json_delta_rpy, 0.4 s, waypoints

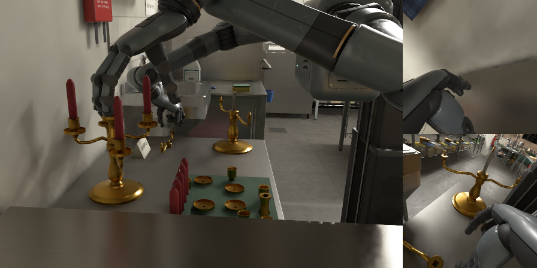R 541 -275 907, 4 -27 -96, -100 -6 -3, 30, tips 17 14 124, 26 78 125, 6 44 75, -13 40 66. L 461 489 1161, 0 0 -100, -82 -58 0, 96, tips 17 13 122, 29 -106 123, 6 -107 125, -18 -107 121. Base. Camera 321 1035 1280, 8 -95 -30, -100 -8 1

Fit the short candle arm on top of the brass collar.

{"right": {"position": {"x": 15.8, "y": -17.3, "z": -16.4}, "rotation": {"roll": 0.1, "pitch": -0.6, "yaw": 3.9}, "grip": 0.33, "thumb": {"thumb_x": 0.0, "thumb_y": -0.2, "thumb_z": 0.0}, "index": {"index_x": 0.5, "index_y": 0.7, "index_z": -0.1}, "middle": {"middle_x": 0.0, "middle_y": 0.0, "middle_z": 0.1}, "ring": {"ring_x": -0.2, "ring_y": 0.3, "ring_z": -0.4}}, "left": {"position": {"x": -0.3, "y": 0.0, "z": 0.3}, "rotation": {"roll": 0.0, "pitch": 0.0, "yaw": -0.3}}}
